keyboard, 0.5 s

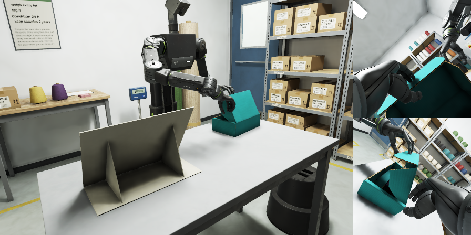R 245 327 1157, 17 98 12, 80 -21 56, 22, tips 13 22 105, 17 56 105, 3 57 106, -10 57 102, -23 58 92. L 299 287 1333, 46 52 -72, -29 85 44, 33, tips 13 -17 105, 17 -62 105, 3 -62 106, -10 -63 102, -23 -65 92. Base. Camera 1281, -2 29 96, 100 5 0

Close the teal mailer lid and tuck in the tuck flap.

R> d62 f9 w32 k2 j2 L> a13 f11 w15 i2 j1 x2
